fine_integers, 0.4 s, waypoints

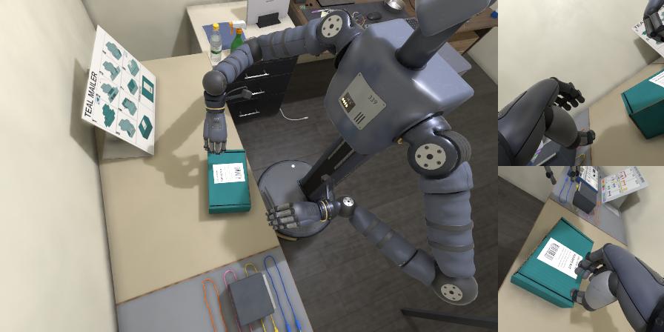R 487 -147 972, 0 0 -100, 33 94 0, 25, tips 14 27 124, 22 67 126, 4 66 125, -12 67 122, -28 69 110. L 419 160 967, 69 -19 -70, -68 18 -71, 52, tips 15 -13 124, 21 -80 125, 4 -80 125, -13 -81 122, -28 -83 110. Base. Camera 669 267 1747, -28 -35 -90, -90 42 12
48678,-14663,97199,-5333,-30929,-45,2485,1421,2670,12389,2171,6670,12567,431,6640,12491,-1232,6698,12178,-2768,6866,10956,41882,16030,96736,-15395,20118,-8520,5186,1461,-1315,12426,2104,-7992,12519,384,-8010,12512,-1303,-8051,12188,-2751,-8273,10951,0,0,0

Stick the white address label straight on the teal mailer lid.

48026,-18753,98705,-5327,-30900,-29,3804,1487,1916,12495,2106,7429,12566,386,7473,12531,-1254,7481,12179,-2770,7769,10958,41877,16035,96732,-15397,20116,-8514,5181,1469,-1296,12426,2100,-7991,12521,389,-7989,12508,-1300,-8071,12190,-2748,-8335,10947,5,0,-1
